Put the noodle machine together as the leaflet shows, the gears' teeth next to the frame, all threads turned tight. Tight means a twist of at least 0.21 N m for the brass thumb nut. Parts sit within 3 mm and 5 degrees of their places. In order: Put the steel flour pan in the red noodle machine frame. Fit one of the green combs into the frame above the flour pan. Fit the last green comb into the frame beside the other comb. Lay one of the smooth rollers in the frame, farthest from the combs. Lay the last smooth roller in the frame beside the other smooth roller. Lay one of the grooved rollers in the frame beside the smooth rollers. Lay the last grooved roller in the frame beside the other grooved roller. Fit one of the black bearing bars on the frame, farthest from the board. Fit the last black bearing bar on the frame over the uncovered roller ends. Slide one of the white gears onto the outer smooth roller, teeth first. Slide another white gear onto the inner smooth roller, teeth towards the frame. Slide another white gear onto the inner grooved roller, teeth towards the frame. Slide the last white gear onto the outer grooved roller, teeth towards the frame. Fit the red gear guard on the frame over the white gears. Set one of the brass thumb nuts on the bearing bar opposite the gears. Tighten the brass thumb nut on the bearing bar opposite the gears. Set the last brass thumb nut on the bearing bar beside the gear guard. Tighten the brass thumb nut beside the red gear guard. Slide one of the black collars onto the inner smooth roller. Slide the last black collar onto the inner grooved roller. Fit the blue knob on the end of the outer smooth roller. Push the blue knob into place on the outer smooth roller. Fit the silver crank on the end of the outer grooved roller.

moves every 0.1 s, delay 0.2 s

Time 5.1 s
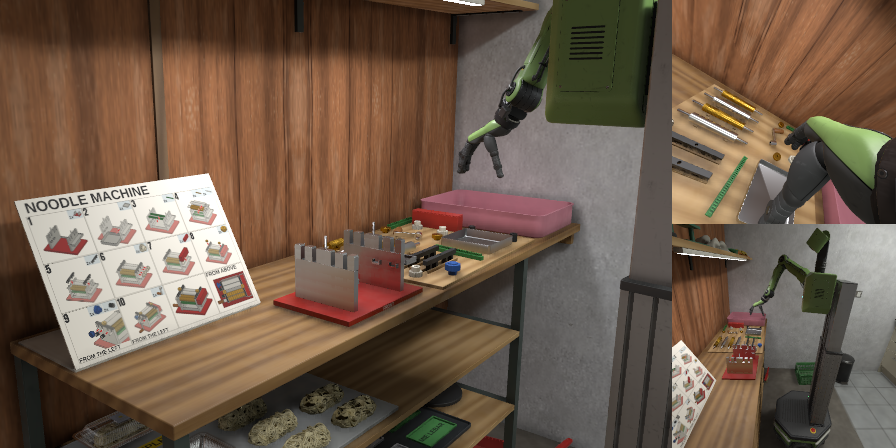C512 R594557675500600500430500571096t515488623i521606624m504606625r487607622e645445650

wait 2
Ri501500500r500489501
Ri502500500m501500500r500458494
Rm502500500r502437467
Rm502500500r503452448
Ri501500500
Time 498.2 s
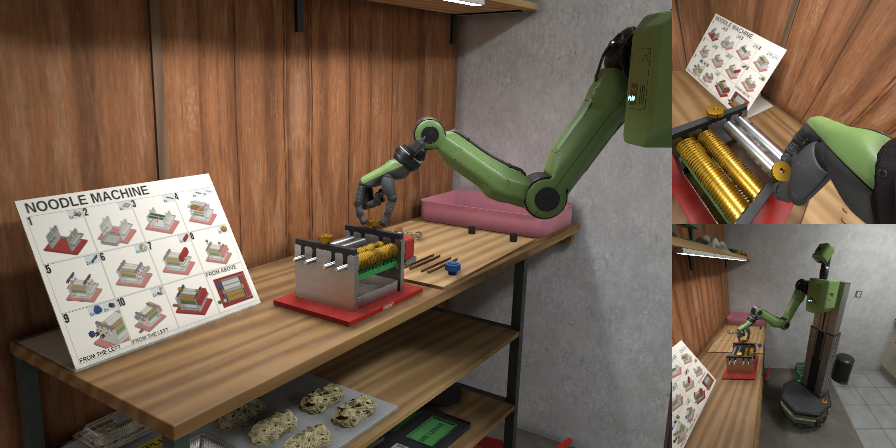C512 R521574604493598480406501534017t512525624i516570625m506544564r489543556e613561606

hold
Rt501498500m500500502r500499503
Rt502498501i499501500m500500506r500499505
Rt502499501i499502500m500499507r500499505
R500500499t502500501m500500506r501499506
R499500493499499500500m500499503r501499505
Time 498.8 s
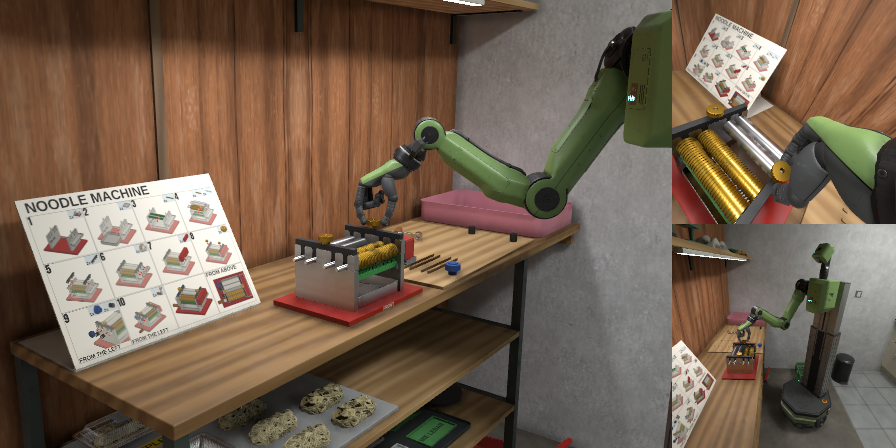C512 R521575604493598480406501534019t513523623i516569625m506544568r489542560e613561606

R499500487498498501500m500500502
R504499486498498501500m500500502r500500502
R509499491
R509500503500501500500
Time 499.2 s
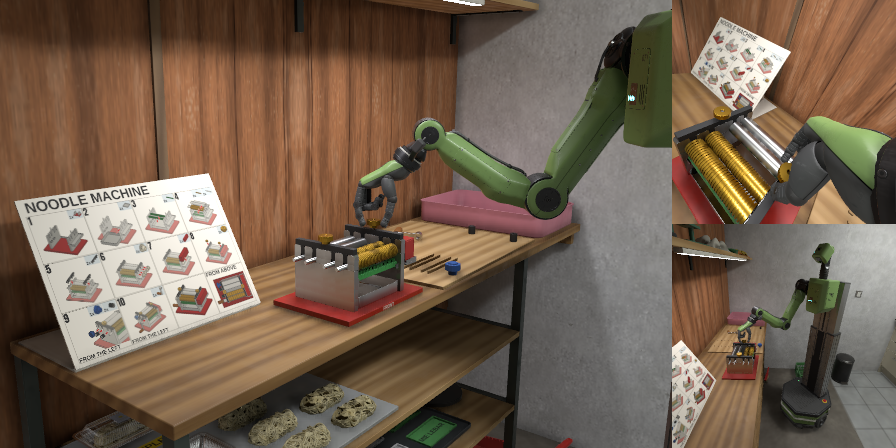C512 R521575601493597478405501532019t514523624i515571625m506543573r490540565e613561604

R507500514502502499500
R508501520503503499500i499498500
R508501521503503498500i498494499
R495501519503502498500i499491499
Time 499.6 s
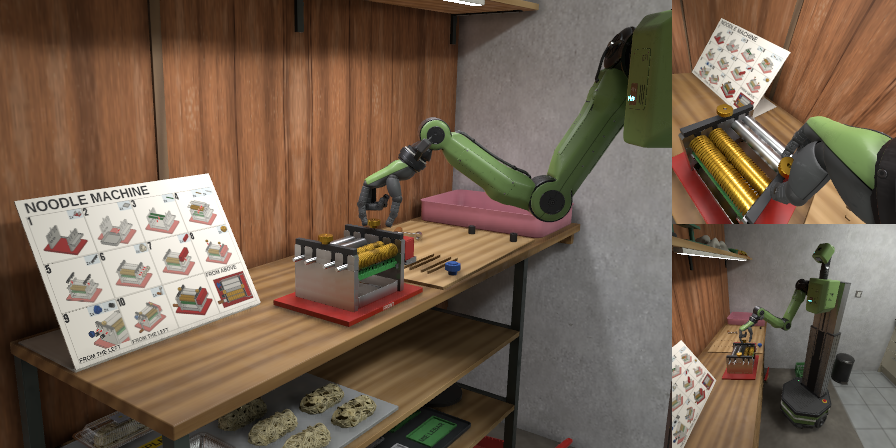C512 R523574602493598479406500533022t514523624i516577626m506543574r490541566e615562604

R479499512i500491499
R478500499500500500500i500498500
R486501488498499501500i500501500
R492500482497498502500t503502500
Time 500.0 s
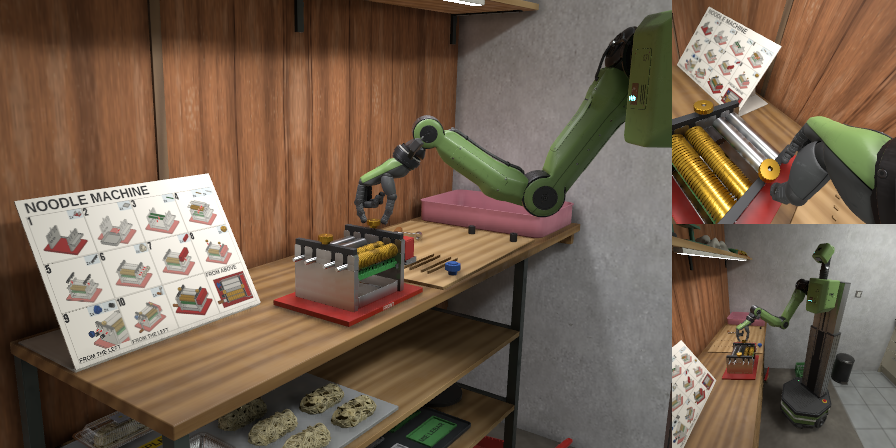C512 R520574608494598482407501536019t514523624i515569625m506543574r490541566e612560608

R494500480497498502500t508506500
R506500481497498501500t509509500
R519500487t506510499
R522500502500500500500t501503500
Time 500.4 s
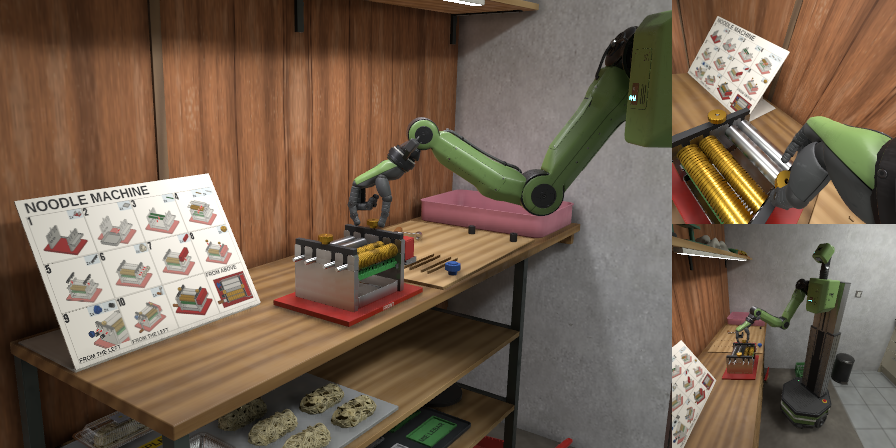C512 R517574601493597478406501533022t514520625i515570625m506543574r490541566e610559605

R514499514502502500500t499499500
R508500519503503499500t498498500
R507501521503503498500i499493499
R495501518503502499500t499499500i500490499
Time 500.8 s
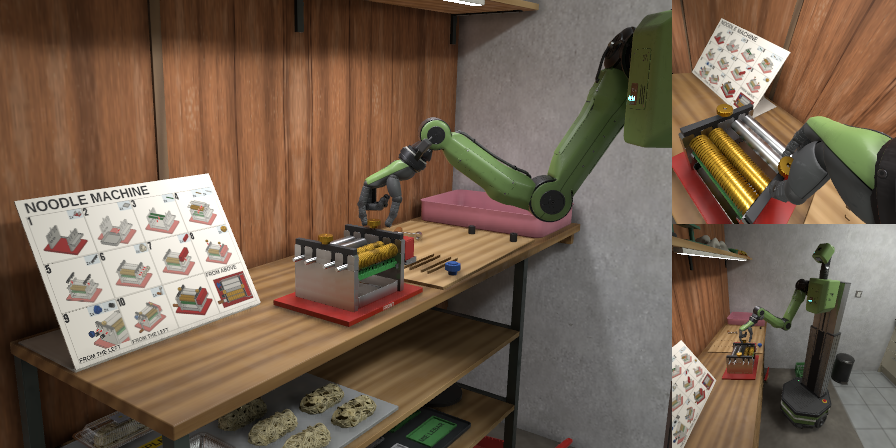C512 R523574601493597479406500533021t517525624i516577626m506543574r490541566e615562604

R480500512i500492499
R478499499500500500500i500498500
R486500488498499500500i500501500
R492500481497498501500
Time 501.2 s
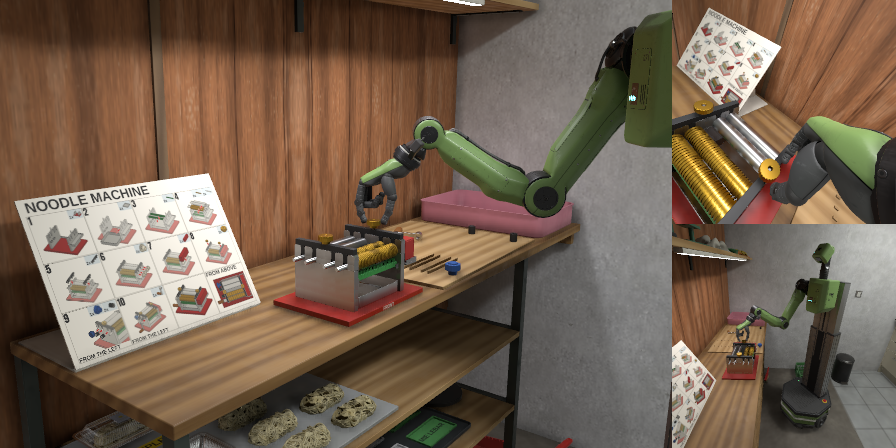C512 R520575609494598482407500536019t515523624i515569625m506543574r490541566e613561608

R494500480497498502500t507506500i500501500
R506501482497498502500t509509500
R519501488t506509499
R521500501500500500500t501503500
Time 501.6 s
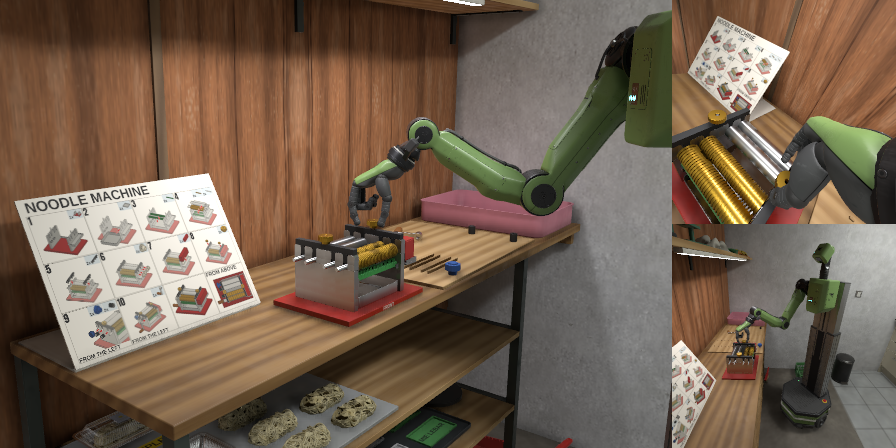C512 R517574601493597478406501533022t514520624i515570625m506543574r490541566e610559605

R514499513502502499500t498499500
R509500519503503498500
R507501521503503498500i499493499
R495500519503502499500i499490499
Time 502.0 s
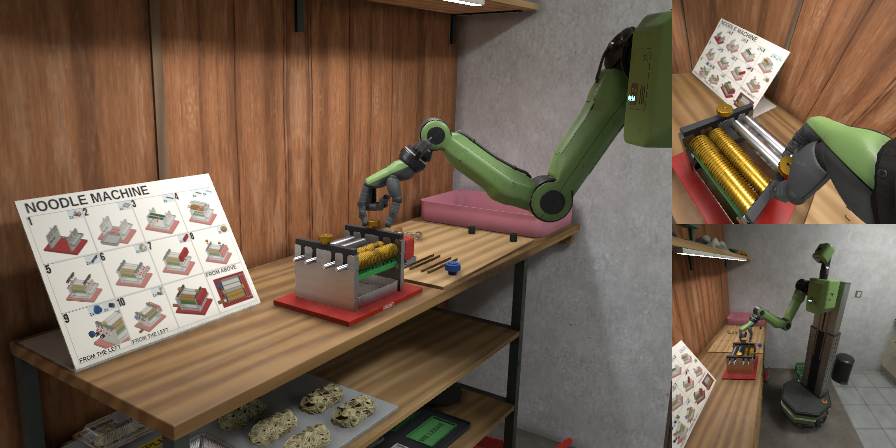C512 R524574602493598479406500534022t516524624i516578626m506543574r490541566e615562604

R480499512i500492499
R478500499500500500500i500498500
R486501487498498500500i500501500
R492500481497498501500
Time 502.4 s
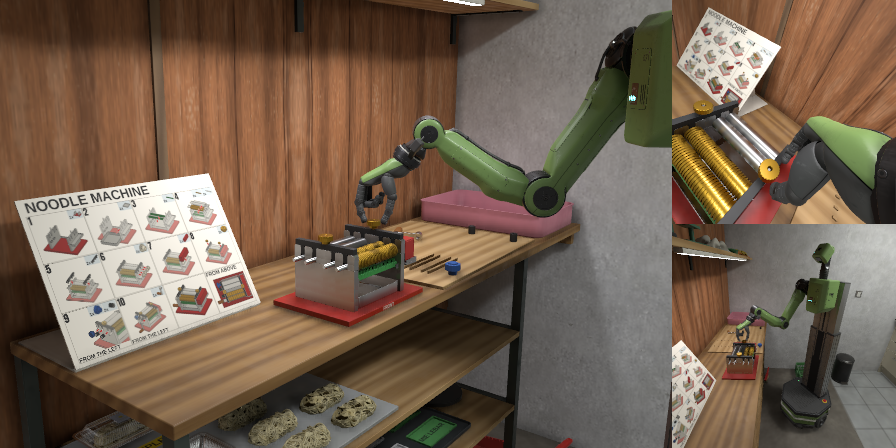C512 R520574609494598482407501536019t515523624i515569625m506543574r490541566e613561608

R494500480497498502500t507506500
R505501482497498502500t508509500
R519501488t505509499
R522500502500501500500t501502500
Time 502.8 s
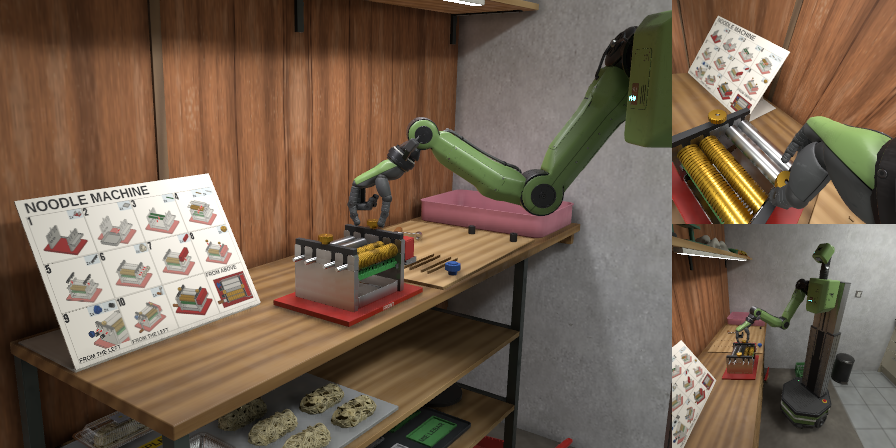C512 R517574601493597478405501533022t514520624i515570625m506543574r490541566e610559605

R514499514502502500500t498499500
R509500519503502499500
R507501520503503498500
R495500518503502498500i500491499
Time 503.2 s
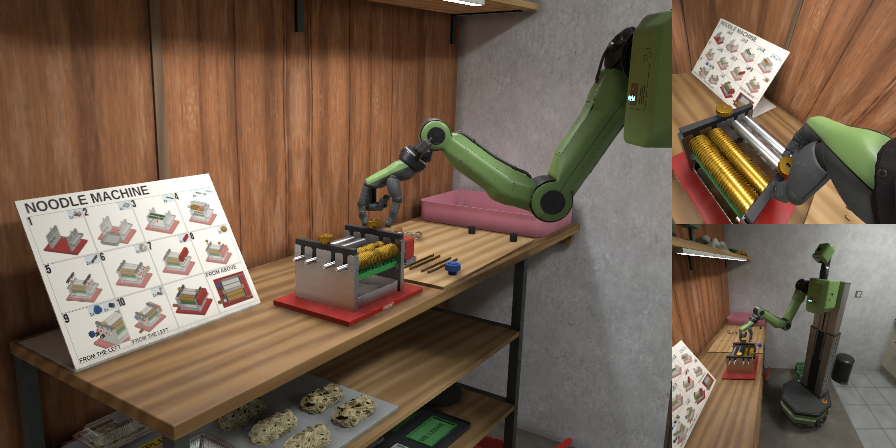C512 R523575602492598479406500533022t516524624i515578626m506543574r490541566e615562604

R480499512502501499500i501492499
R478500499500500500500i500498500
R487501489498499501500i500501500
R495500489498499501500
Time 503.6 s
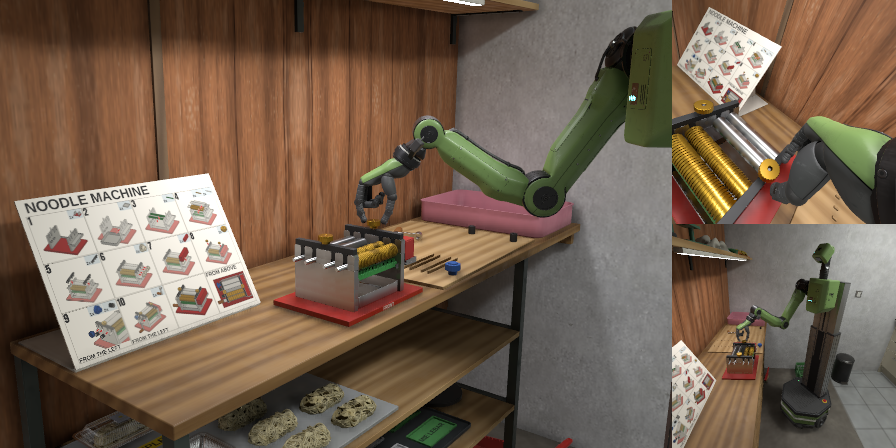C512 R521574608494598482407501536018t515523624i515570625m506543574r490541566e612561608

Rt508505500
Rt509507500
R497501498t509508500
Rt509510500
